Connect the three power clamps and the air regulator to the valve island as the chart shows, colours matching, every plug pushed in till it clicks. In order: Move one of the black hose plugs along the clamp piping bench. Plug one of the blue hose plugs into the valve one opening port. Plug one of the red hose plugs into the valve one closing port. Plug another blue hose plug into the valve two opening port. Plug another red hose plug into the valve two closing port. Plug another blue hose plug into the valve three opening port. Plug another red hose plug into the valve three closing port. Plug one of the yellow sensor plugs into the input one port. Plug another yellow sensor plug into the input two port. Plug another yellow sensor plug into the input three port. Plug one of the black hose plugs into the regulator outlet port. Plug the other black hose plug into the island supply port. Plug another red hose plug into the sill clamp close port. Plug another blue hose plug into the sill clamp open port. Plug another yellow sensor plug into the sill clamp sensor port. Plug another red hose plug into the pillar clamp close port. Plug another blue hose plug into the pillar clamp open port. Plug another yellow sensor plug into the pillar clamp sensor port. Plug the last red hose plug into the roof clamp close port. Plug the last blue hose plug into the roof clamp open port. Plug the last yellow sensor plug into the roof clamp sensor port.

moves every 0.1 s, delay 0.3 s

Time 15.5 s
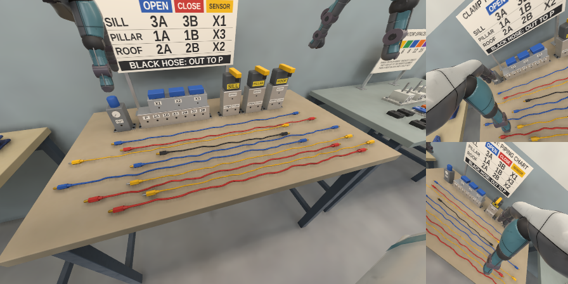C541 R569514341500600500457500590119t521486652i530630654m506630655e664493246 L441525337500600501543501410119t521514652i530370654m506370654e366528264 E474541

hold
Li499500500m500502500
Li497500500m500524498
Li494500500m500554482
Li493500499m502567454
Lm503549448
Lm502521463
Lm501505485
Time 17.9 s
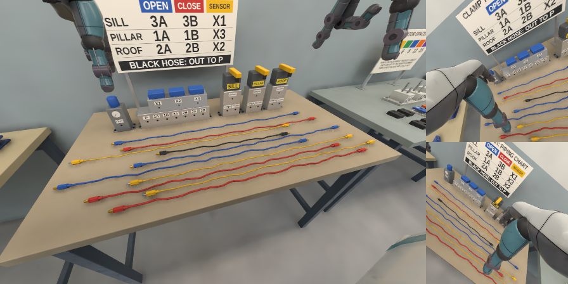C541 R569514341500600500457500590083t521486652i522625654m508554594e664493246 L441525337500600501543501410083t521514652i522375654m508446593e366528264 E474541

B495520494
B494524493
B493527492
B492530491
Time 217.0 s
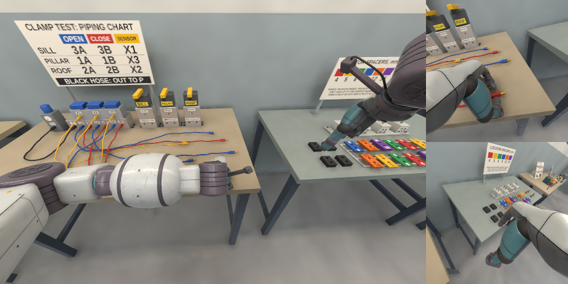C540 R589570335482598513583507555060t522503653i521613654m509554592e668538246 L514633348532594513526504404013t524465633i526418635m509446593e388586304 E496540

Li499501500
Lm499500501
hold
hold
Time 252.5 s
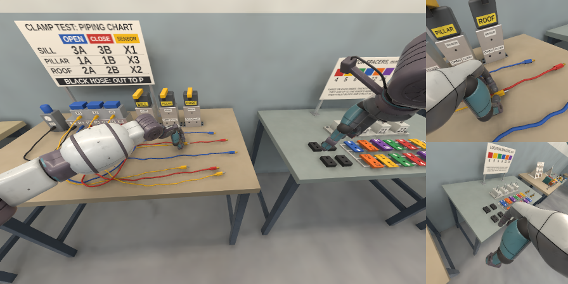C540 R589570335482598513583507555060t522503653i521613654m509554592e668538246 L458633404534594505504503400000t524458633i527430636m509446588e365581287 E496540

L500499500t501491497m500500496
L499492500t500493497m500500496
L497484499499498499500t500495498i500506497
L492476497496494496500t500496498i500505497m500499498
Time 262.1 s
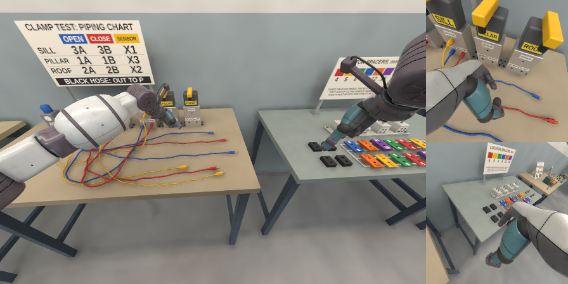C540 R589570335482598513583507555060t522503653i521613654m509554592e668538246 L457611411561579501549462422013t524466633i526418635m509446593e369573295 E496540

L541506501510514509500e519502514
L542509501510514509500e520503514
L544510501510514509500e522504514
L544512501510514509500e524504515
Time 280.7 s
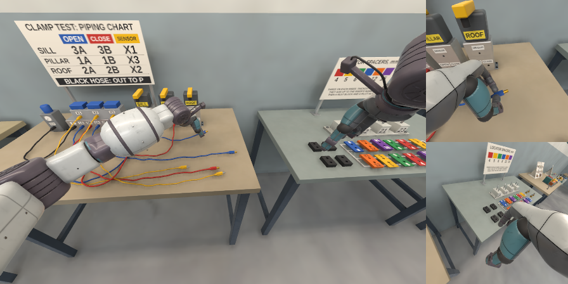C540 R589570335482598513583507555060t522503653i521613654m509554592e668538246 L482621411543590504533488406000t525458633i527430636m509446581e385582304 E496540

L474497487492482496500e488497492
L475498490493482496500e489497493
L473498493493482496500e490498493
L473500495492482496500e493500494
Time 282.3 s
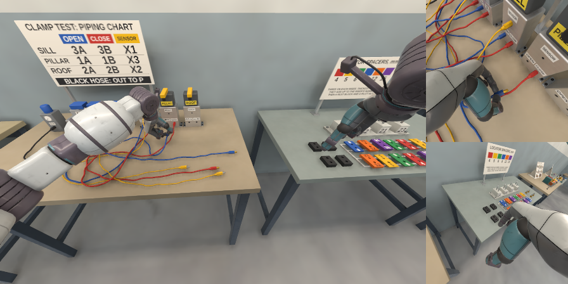C540 R589570335482598513583507555060t522503653i521613654m509554592e668538246 L438620408555580523584446489000t525458633i528431636m509444579e373583294 E496540

L495509530499496500500
L498505522
L499501511
L499499504
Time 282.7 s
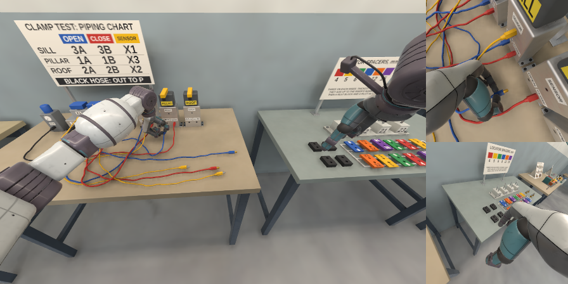C540 R589570335483598513583507555060t522503653i521613654m509554592e668537246 L431626420554580527581442506000t525458633i528431636m509444579e381583300 E496540

Lt500493497i501508496
Lt500495498i501506497
Lt499496499i500505498
Lm500501501
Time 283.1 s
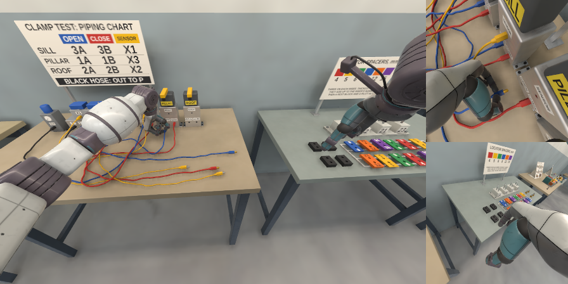C540 R589570335482598513583507555060t522503653i521613654m509554592e668538246 L430627424554580527582443507000t525458633i528431636m509444579e385582304 E496540

hold
Lm500501502
hold
hold
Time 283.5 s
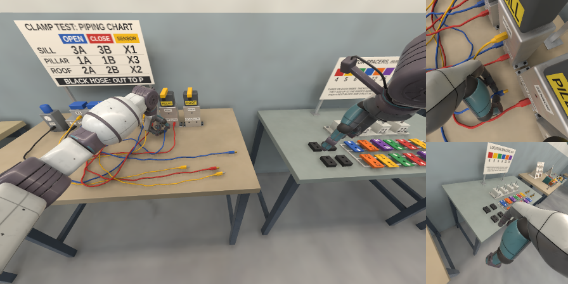C540 R589570335482598513583507555060t522503653i521613654m509554592e668538246 L430627424554580527582443507000t524458634i527431637m509444579e385583304 E496540

L499498506499499501500e505493506
L497496512498499501500e510489511
L497496519t500495498i501506497e516488514
L498500521t500494498m500499499e518491514
L499500518t501493497i502507496
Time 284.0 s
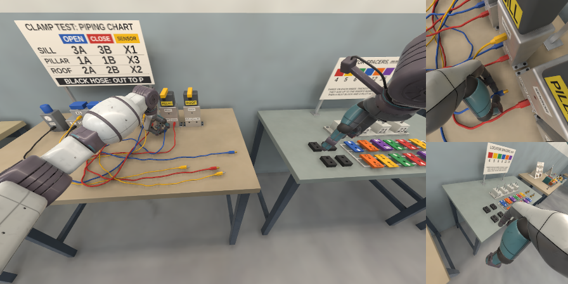C540 R589570335482598513583507555060t522503653i521613654m509554592e668538246 L430626426553580527582443508000t524458634i527431637m509445581e386582304 E496540

L499500513i502508496
L499498510m500500499
L499499508t500496498i500506497
L499500505
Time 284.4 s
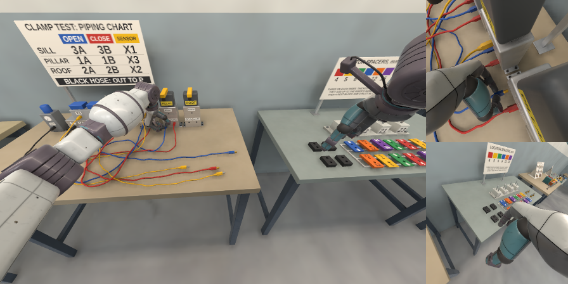C540 R589570335482598513583507555060t522503653i521613654m509554592e668537246 L429626433553581526582443509000t524458634i527431637m509444580e392578310 E496540

L500500503t500495498m500500501
L500500502t501494497
Lt501493497i501507496m499500500
Lt502492497i502508495m500500499
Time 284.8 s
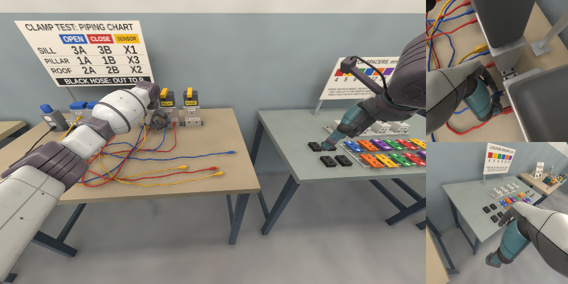C540 R589570335482598513583507555060t522503653i521613654m509554592e668538247 L429626436553581526582444509000t524458634i527431637m509444579e396576312 E496540

Li502509495
L500500502t502489495i502511493
L500500504t502483492i503517490m500500501
L500500506t503480490i504520487
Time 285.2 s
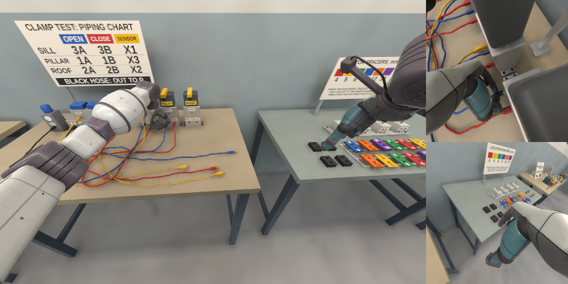C540 R589570335482598513583507555060t522503653i521613654m509554592e668538246 L429626436553581526582444508000t524458633i527431637m509444579e396576312 E496540

L500500507m499500500
L499499508m500500499
L499499508t504480490
L499500508
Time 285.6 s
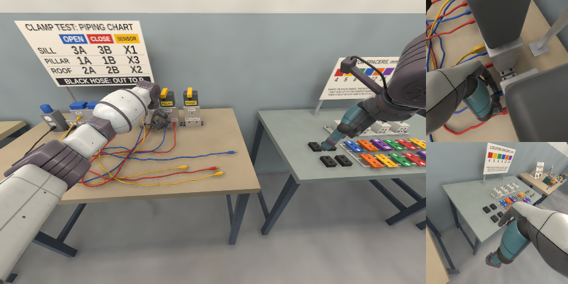C540 R589570335482598513583507555060t522503653i521613654m509554592e668538247 L429626437553581526582444509000t523457633i528431637m509444580e397576313 E496540

L499500507
L499500507
hold
hold
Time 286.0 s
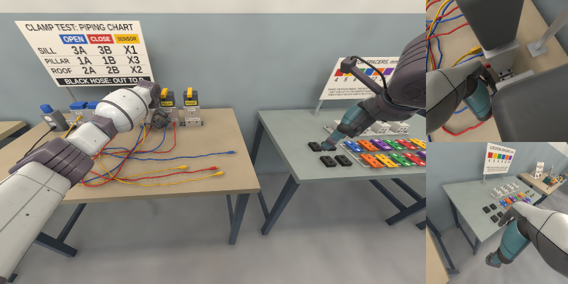C540 R589570335482598513583507555060t522503653i521613654m509554592e668538247 L429626439553581526582444509000t522457633i528430637m509444579e399575314 E496540

L499500506
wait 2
L499500505t503490496i502511494
L499500504t501500500i500501500
Lt500501500i500499500
L500500502
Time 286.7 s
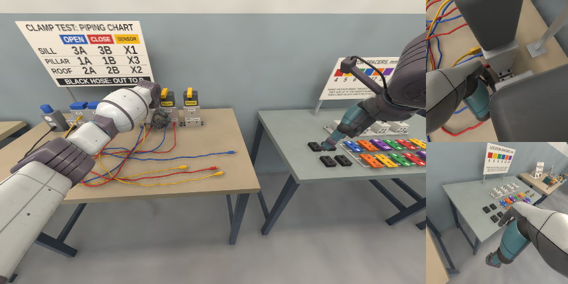C540 R589570335482598513583507555060t522503653i521613654m509554592e668538247 L429626439553581527582444509000t521456633i528430637m509444579e399575315 E496540

Lt501501500i500498500
L501500497
L501499490t500506500i499494499m500500501
L500498481t501508500i498489498m500501506
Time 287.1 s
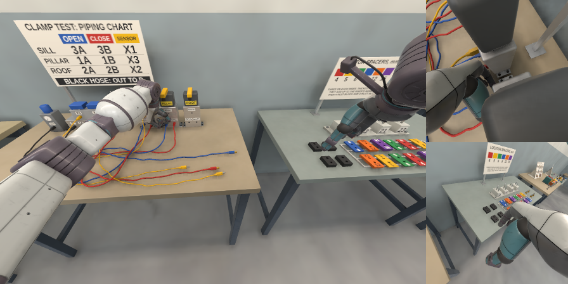C540 R589570335482598513583507555060t522503653i521613654m509554592e668537246 L429626439553581527582444509000t521458633i528429638m509444579e400574314 E496540

L499497469t502509500i498488497m500502509e468510480
L498494458t503505500i499494499m500502509
L497491449t502501500m500500507
L498487445499501500500t501498500i500501500m500499505
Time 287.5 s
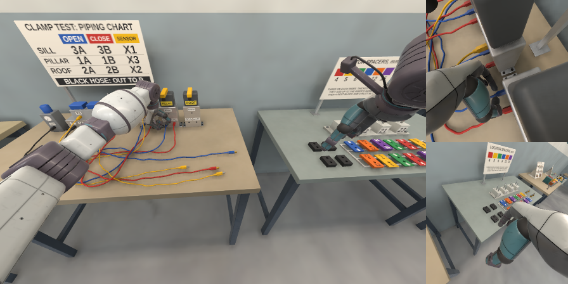C540 R589570335482598513583508555060t522503653i521613654m509554592e668537246 L429625434552581527582444509010t522464633i527421636m509445582e395577312 E496540

L501484445501506501500i500501500e459504467
L505482447503512503500t500499500m500500502e461499468
L512481451504516505500e468496472
L520481456505518505500e477496479
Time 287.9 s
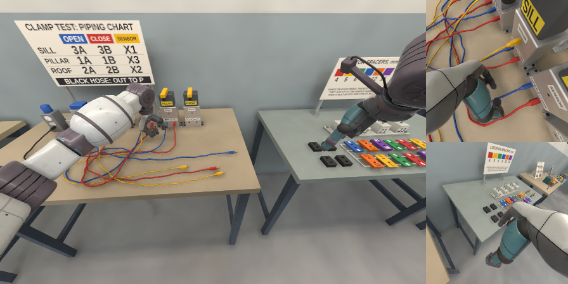C540 R589570335482598513583507556060t522503653i521613654m509554592e668538246 L428621414551581528583445508014t524466633i526417635m509446591e379582300 E496540

L526481462505519505500e483495485
L528484465505519506500e488496489
L529485469506518506500e491495492
L530487470506518505500
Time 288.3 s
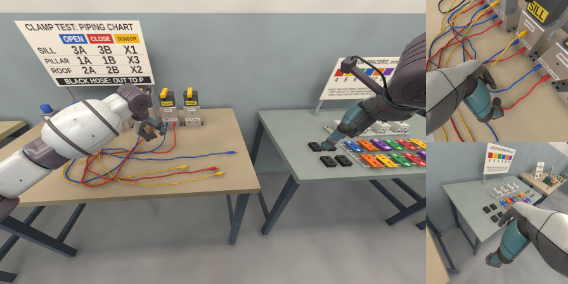C540 R589570335482598513583507556060t522503653i521613654m509554592e668537246 L434613394551583523586452485013t524465633i526418635m509446593e365581288 E496540

L530489472505518505500
L530490473506518506500
L530492474506518506500
L531493474506518506500e498496500
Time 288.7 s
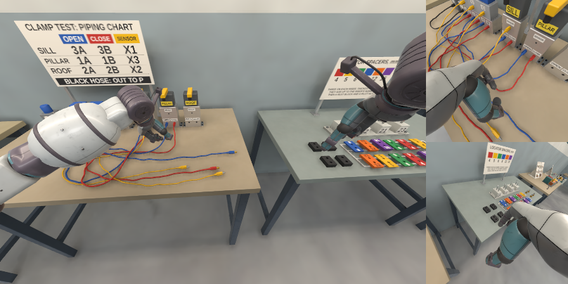C540 R589570335482598513583507555060t522503653i521613654m509554592e668538246 L446607381548586518583462459013t524465633i526418635m509446593e361579284 E496540

L532494474506518505500
L532496474506518505500
L533500475506518505500
L535503476506518506500
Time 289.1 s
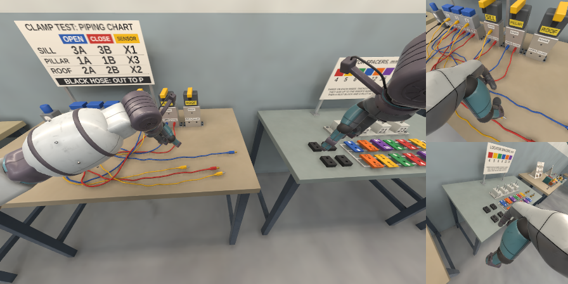C540 R589570335482598513583507555060t522503653i521613654m509554592e668538246 L458604370544589514573474436013t524465633i526418635m509446593e360578284 E496540

L537508477506518506500e508504508
L539513479506518505500e510505509
L539521483507518505500e514509509
L539528486507517505500
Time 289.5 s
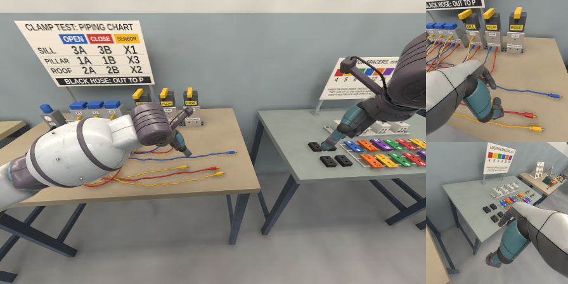C540 R589570335482598513583507555060t522503653i521613654m509554592e668538246 L472605360539591512556487418013t524465633i526418635m509446593e362579286 E496540

L534532492506515505500
L528532497504513504500
L520527501503508502500
L513520501502504500500e507509501
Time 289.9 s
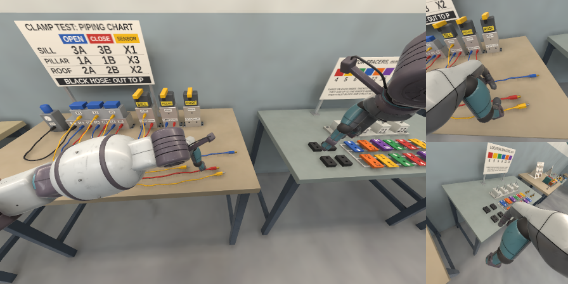C540 R589570335482598513583507555060t522503653i521613654m509554592e668538246 L488614353534593511534499406013t524465633i526418635m509446593e368583290 E496540

L506511501
hold
hold
hold
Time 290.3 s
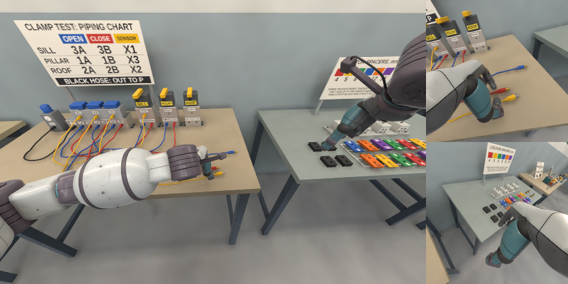C540 R589570335482598513583507555060t522503653i521613654m509554592e668537246 L496624353532594511524504403013t524465633i526418635m509446593e373589291 E496540

hold
L512501502
L525502504
L535507506499499500500e533510521
L536513506e534510520
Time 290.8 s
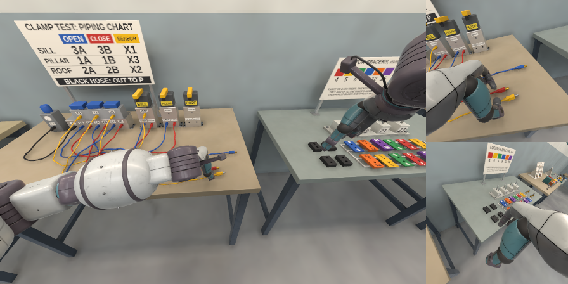C540 R589570335482598513583507555060t522503653i521613654m509554592e668538246 L496624353532594512524504403013t524465633i526418635m509446593e373589291 E496540

L526518505500499501500
L512518502
L498512499
L490505497
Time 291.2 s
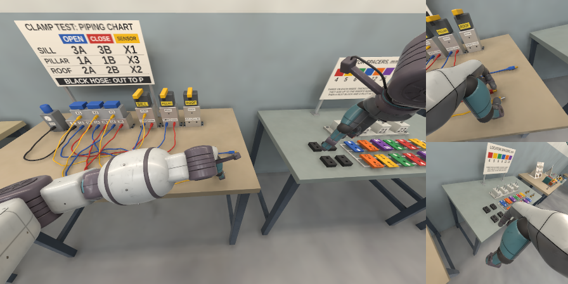C540 R589570335483598513583507555060t522503653i521613654m509554592e668537246 L508627355532594511525503403013t524465633i526418635m509446593e384593298 E496540

L487500496
L487500496
L487500497e487495493
L488501497e488495493
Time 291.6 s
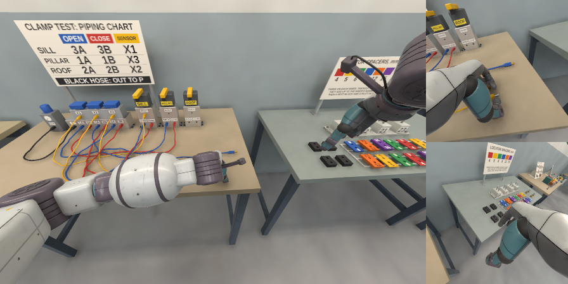C540 R589570335482598513583507555060t522503653i521613654m509554592e668537246 L509632355532594511525503403013t524465633i526418635m509446593e386596298 E496540

L492502498
L497504499
hold
Li499500500
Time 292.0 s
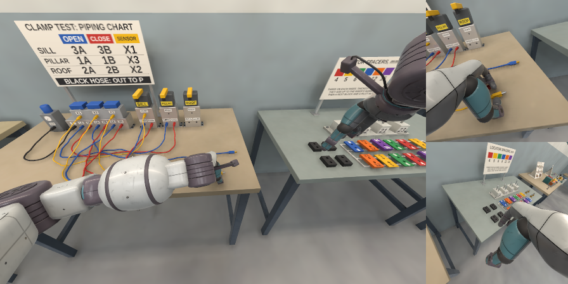C540 R589570335482598513583507555060t522503653i521613654m509554592e668538246 L504632354532594512525504403013t524465633i526418635m509446593e381595295 E496540

hold
Li499500501
Lt500499500i500501501
Lt500496500i500504501
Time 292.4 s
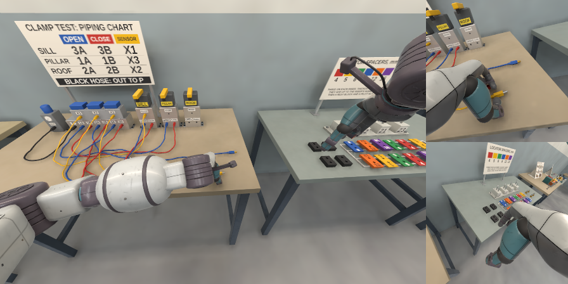C540 R589571335482598513583507555060t522503653i521613654m509554592e668538246 L503633354532594512525504403013t524465633i526419635m509446593e380595294 E496540

Lt500495500
Li500504501
Li500505500
hold
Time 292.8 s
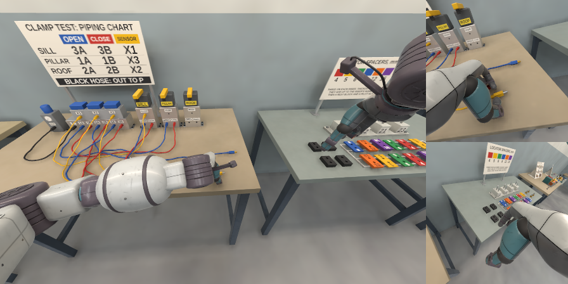C540 R589570335482598513583507555060t522503653i521613654m509554592e668538246 L503633354532594512525504403011t524464633i526420635m509446593e380595294 E496540

Lt500498500i501505500
Lt500497500i500505500
Lt500497500i500505500
Lt500496500i500505500
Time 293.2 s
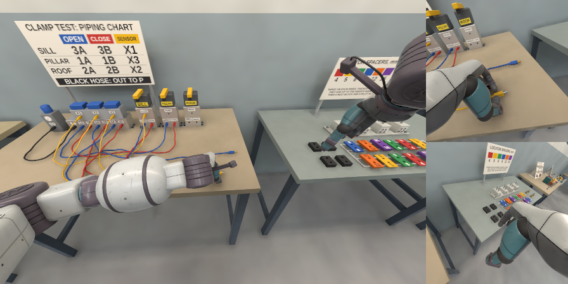C540 R589570335482598513583507555060t522503653i521613654m509554592e668538246 L503633354532594512525504403004t524460633i527425635m509446593e380595294 E496540

Lt500500499i500501499
Lt501498498i501503498m500500499
Lt501495497i501506496m500501496
Lt501493497i501507497
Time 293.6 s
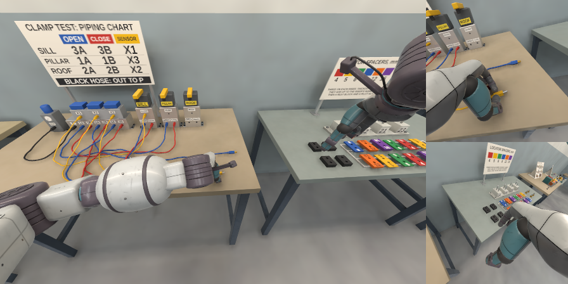C540 R589570335482598513583507555060t522503653i521613654m509554592e668538246 L503633354532594512525504403000t524458634i527429636m509446593e380595294 E496540

L500501499m500500496
L499494502t501493497i502508497m500500496
L497486506499498498500m500500496
L492478516497495496500t500494498i501507497m500500496
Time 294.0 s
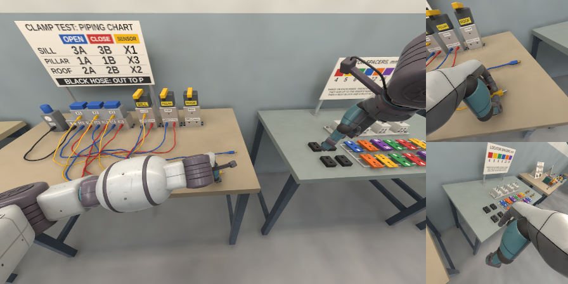C540 R589570335482598513583507555060t522503653i521613654m509554592e668538246 L503633354532594512525504403000t524457633i527429635m509447590e380595294 E496540

L486476524494491494500t500496498i500504497m500500496e495487504
L482477531492488492500t500497499i500504498m500500496e494487504
L480480533491487490500m500499497e495491502
L479483533491486490500t501496498e496495500
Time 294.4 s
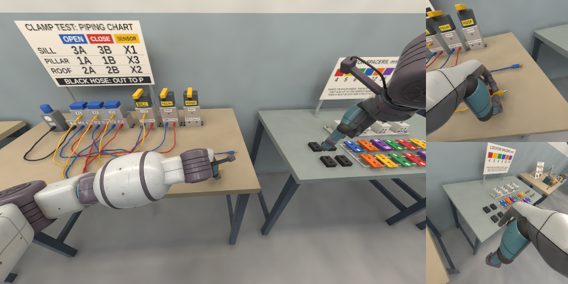C540 R589570335482598513583507555060t522503653i521613654m509554592e668538246 L502628356534593511528501404000t524457633i528429636m509446585e380593294 E496540

L479485532492486491500t501495498i501505497m500498498e498495500
L479488529492486491500i501506497e499497500
L479490528492486491500t500494497i501507496e499498500
L479491527492486491500t501493497m500500499e499499500
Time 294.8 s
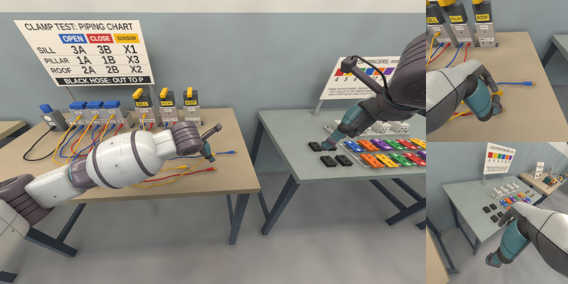C540 R589570335482598513583507555060t522503653i521613654m509554592e668537246 L494619369544589507544485412000t524457633i527429636m509446581e378589295 E496540

L479491527492486491500i502508496e500498501
L478492525492486490500e499499500
L477493524492486490500
L475494522492486491500
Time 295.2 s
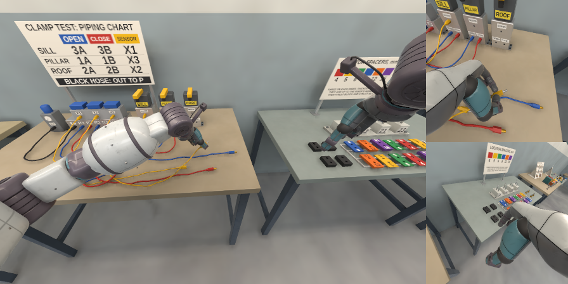C540 R589570335482598513583507555060t522503653i521613654m509554592e668538246 L486614381555583506557468425000t524457633i527429636m509444579e377588295 E496540

L474494521492486491500
L473495519492486491500
L472496518491486491500
L470497516491486490500
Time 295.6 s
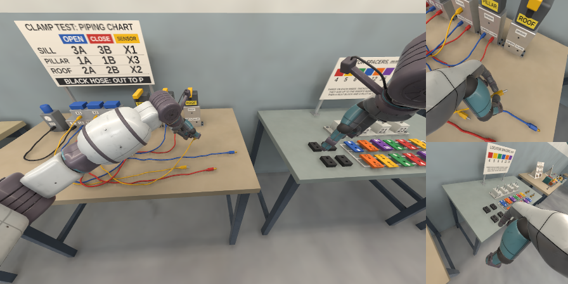C540 R589570335482598513583507555060t522503653i521613654m509554592e668538246 L477611391565576508565451442000t525457633i528430636m509444579e377588295 E496540

L468498515492486490500e493498495
L466499513492486491500
L464498512492486491500
L462500512491486491500
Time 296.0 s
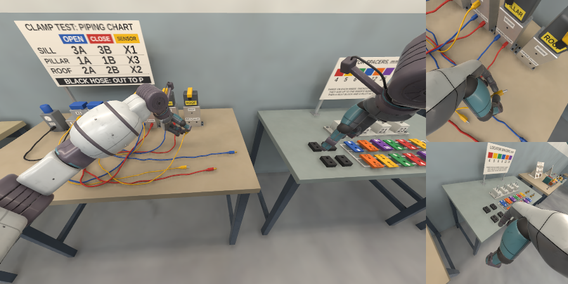C540 R589570335482598513583507555060t522503653i521613654m509554592e668538246 L466609399573567513566435462000t525457633i528430636m509444579e376588294 E496540

L462501515491486490500
L463501521492486490500
L465504528492487491500
L475506533494491494500e512492515
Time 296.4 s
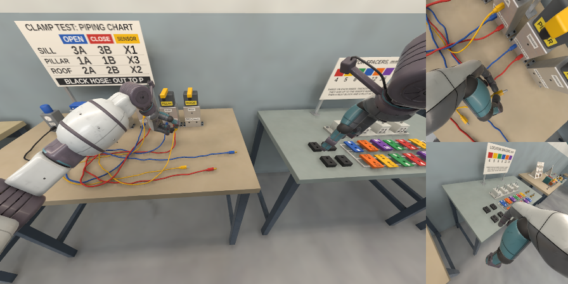C540 R589570335482598513583507555060t522503653i521613654m509554592e668538246 L451608404578559521562423484000t525457633i528430636m509444579e373588292 E496540

L486508535497495497500
L495506530
L499504521
L500501511
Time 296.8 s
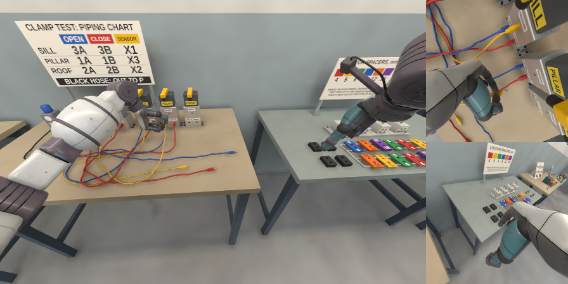C540 R589570335483598513583507555060t522503653i521613654m509554592e669538246 L438609415581551528552415503000t525457633i528430636m509444579e375587294 E496540

hold
Lt500495498i500505496
Lt500497499i500504497
L500500500500499500500m500500501
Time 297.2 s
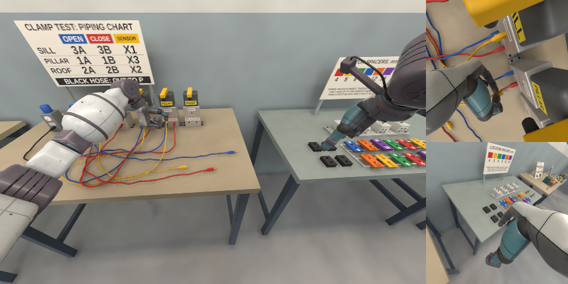C540 R589570335482598513583507555060t522503653i521613654m509554592e668537246 L436611424581551529551414505000t525457633i528430636m509444579e381584300 E496540

Li501504498
Lm500500502
hold
hold
